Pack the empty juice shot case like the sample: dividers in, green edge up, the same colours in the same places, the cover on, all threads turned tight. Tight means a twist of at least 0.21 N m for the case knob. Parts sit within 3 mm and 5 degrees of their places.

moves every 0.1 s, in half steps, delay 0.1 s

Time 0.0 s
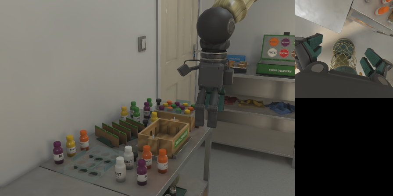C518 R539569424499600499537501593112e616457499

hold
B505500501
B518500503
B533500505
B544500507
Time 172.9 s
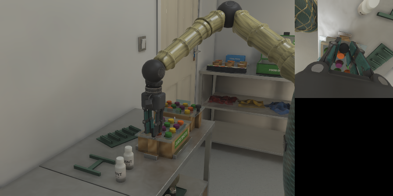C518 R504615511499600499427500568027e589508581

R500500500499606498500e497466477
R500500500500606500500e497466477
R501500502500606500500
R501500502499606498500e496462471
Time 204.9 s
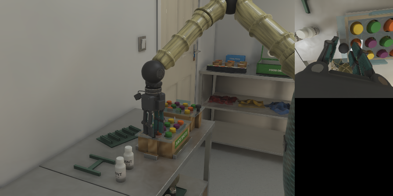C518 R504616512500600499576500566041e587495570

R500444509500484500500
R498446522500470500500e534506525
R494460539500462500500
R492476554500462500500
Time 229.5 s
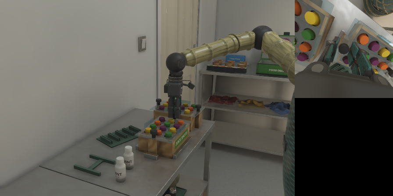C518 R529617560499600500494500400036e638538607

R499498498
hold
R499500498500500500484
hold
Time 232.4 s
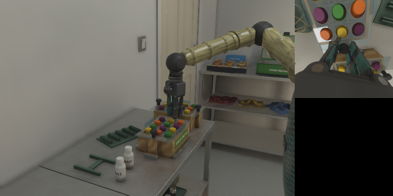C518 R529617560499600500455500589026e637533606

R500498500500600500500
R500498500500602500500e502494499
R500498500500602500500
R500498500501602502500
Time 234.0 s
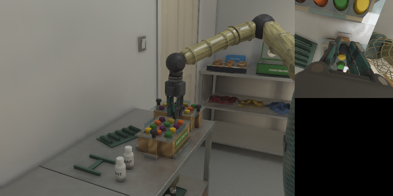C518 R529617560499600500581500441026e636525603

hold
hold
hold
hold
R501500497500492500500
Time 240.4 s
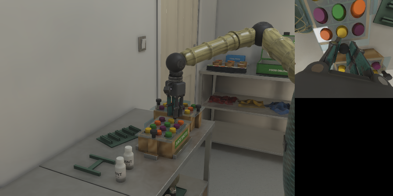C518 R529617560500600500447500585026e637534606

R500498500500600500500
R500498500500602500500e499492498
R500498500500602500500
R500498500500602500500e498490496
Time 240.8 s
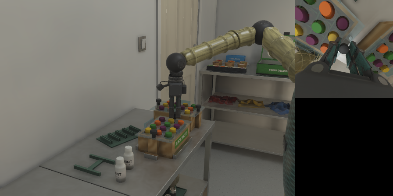C518 R529617560499600500529500596026e637531605

R500498500500602500500
R500498500498602501500e501492497
R500498500498602501500
R500498500500600500500e501490497
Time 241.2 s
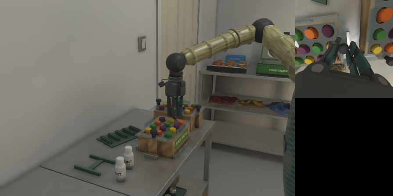C518 R529617560500600500587501549026e637529605

R500498500501600502500
R500498500501600502500e501492497
R500498500500602500500
R500498500500600500500e501490497
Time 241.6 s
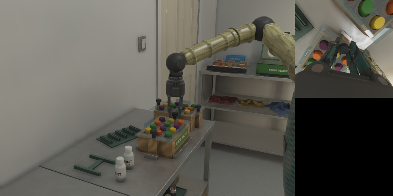C518 R529617560500600500597500475026e636527604

R500498500501582502511
R500498500500544500500
R502498499500512500500
R499500498
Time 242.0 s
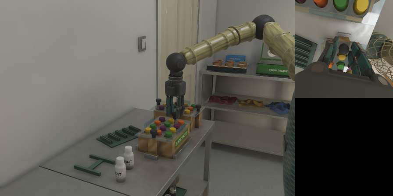C518 R530617560499600500581500441037e637525603

R499500498500492500500
R499500498500476500500
R499500498500452500500e502510504
R501500497500424500500
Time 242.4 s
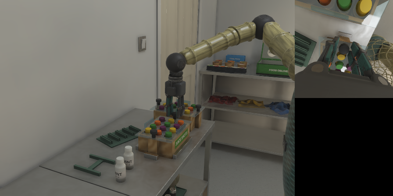C518 R529617560499600500590501457037e636526604

R502500499500404500500e503514505
R500500500502398499500
R499500498502398499500e500512504
R499500498500398500500
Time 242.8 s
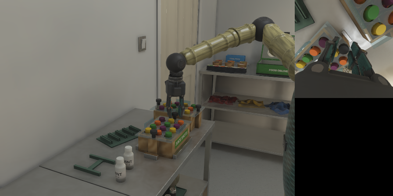C518 R529617560499600500598501520037e637528604

R500498500500396500500
R500498500500398500500e502512504
R501498497500398500500
R499500498500398500500e502512504
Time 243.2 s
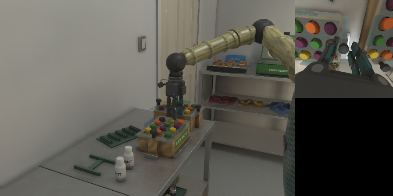C518 R529617560499600500557501582037e637530605

R499500498500398500500
R499500498502396499500e503512505
R499498498503398501500
R502500499500398500500
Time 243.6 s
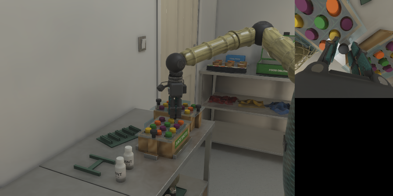C518 R529617560499600500474500597037e637533606

R502500499500396500500e504508503
R499500498500398500500
R499500498500398500500e499510503
R499498498502398499500
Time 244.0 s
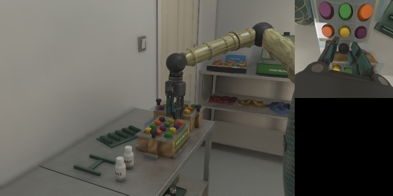C518 R529617560499600499419500559037e638534606

R502498499502398499500
R499498498500398500500e504510503
R499500498500398500500
R500500500500398500500
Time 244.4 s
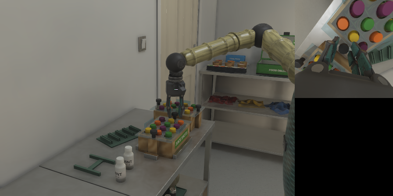C518 R529617560500600500403499477037e637536607

R500498500500398500500e504508503
R501498497500398500500
R502500499500398500500
R499500498500396500500e502510504
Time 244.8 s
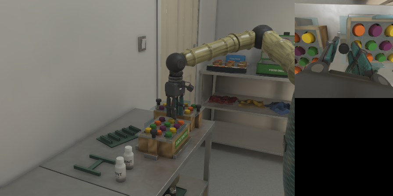C518 R530617560499600500446499416037e638537607

R499500498501396502500
R499500498500408500500
R499498498500444500500
hold
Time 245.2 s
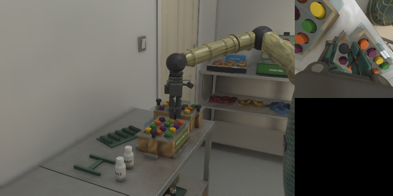C518 R529617560499600500506500400037e638539607

hold
R502500499500500500483
hold
hold
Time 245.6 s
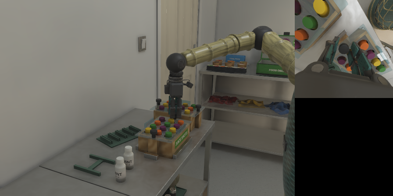C518 R530617560499600499507500400027e638539607

hold
hold
R499498498500500500493
R499498498500500500504
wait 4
R499498498500544500500e500500500
R499498498500586500500
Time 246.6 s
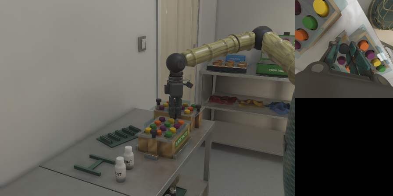C518 R530617560499600499495499400026e638539607

R499498498500600500500e500498500
R499498498500600500500
R500498500500582500500
R499498498500556500500
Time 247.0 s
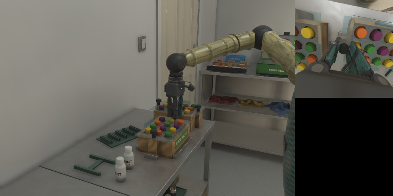C518 R530617560499600500432499427026e638537607

R499498498500540500500
R499498498500536500500
R500498500500534500500e500502500
R500498500500534500500
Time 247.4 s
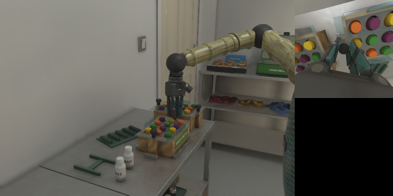C518 R530617560499600500414499449026e638537607

R500498500500540500500
R499498498500564500500e500498500
R499498498500588500500
R500498500498598501500
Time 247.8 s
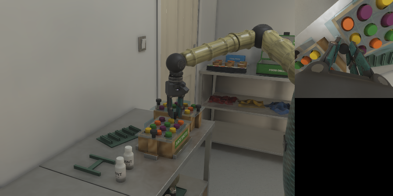C518 R529617560499600500400499494026e637536607

R500498500498600501500e502496499
R500498500500602500500
R500498500500602500500e499494498
R499498498500602500500
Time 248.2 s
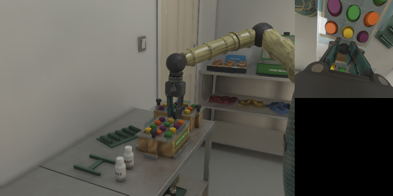C518 R529617560499600500418500557026e637535606

R500498500500602500500e499494498
R500498500500602500500
R500498500500602500500
R500498500500602500500e502494499
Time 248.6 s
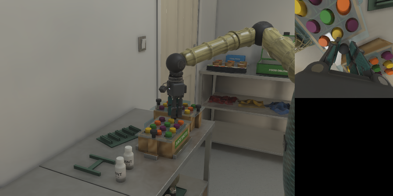C518 R529617560499600500489500599026e637532606

R500498500500602500500
R500498500498600501500
R500498500498600501500e501492497
R500496500500600500500
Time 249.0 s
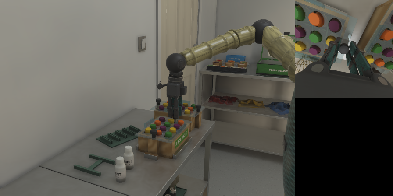C518 R529617560499600500552501585026e637531605

R500500500500482500500
hold
hold
hold
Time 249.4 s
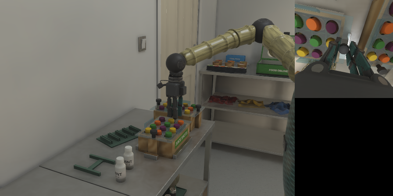C518 R529617560499600499554501584026e637530605

hold
R500500500500514500490e501504502
R500500500500530500500
R500500500500538500500
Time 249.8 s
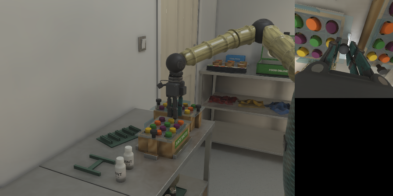C518 R529617560499600499562501579026e637530605

R500500500500538500500
R500500500500526500500
hold
hold
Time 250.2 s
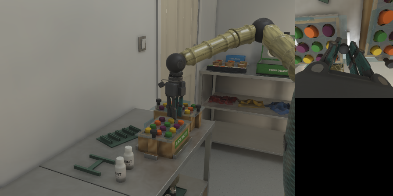C518 R529617560499600499574501567026e637529605

R499500498502502499516
hold
hold
R500498500500502500500
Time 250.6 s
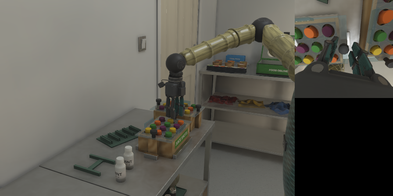C518 R529617560500600500575500567042e636529605

hold
hold
R501500497
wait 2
R499476498500500500503e507500501
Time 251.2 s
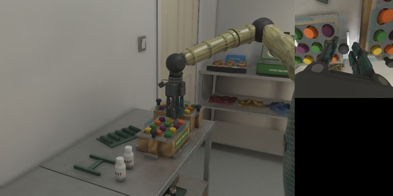C518 R530617560500600500575501566042e637529605

R499450498500500500540e513494500
R501424497500500500540e516482496
R501410497500500500540e514474493
R499418498500500500530e511476492
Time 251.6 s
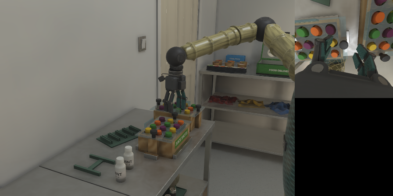C518 R530608560499600499575501566082e639527604

R500442500e506486495
R500470500
hold
hold
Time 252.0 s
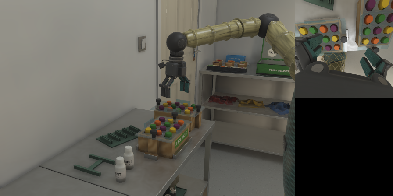C518 R530594560499600499575501566112e641524603

hold
R498504496502508499495
R497506495500518500486
R495510491500526500500
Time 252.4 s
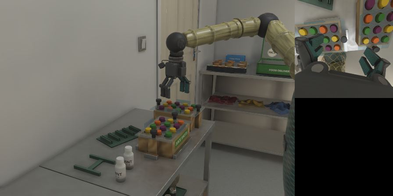C518 R529595560499600500578500563102e640523603

R494512489500532500492
R493514488500534500500
R494514489500536500490
R496514488500536500500e490498498
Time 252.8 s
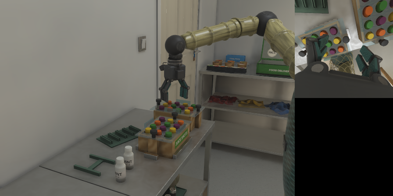C518 R528598557500600500592500540080e638521602

R496514488500536500491e490500498
R494514489500536500500e490496498
R493514488500536500491e486492496
R493514488500536500500e486492496
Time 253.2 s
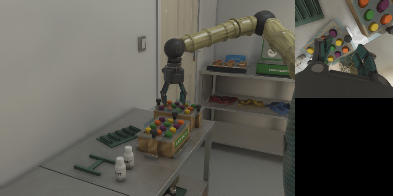C518 R527601556500600500599500516067e636521602

R494514489501536502491e489494497
R494514489501536502500e489494497
R496514488500536500491
R494514489500536500500
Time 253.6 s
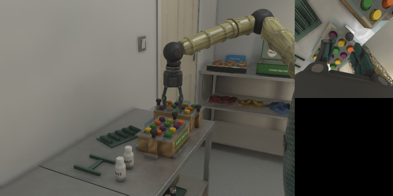C518 R526605553500600500599500485043e632518600

R494514489500536500492
R494514489500536500500
R494514489500532500500e487498498
R495520491498522501497
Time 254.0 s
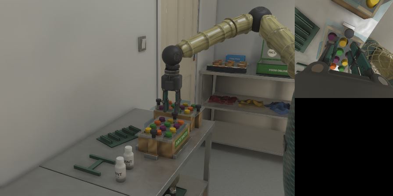C518 R524608551500600500592500460035e629516599

R499526494498514501500
R501518497
hold
hold
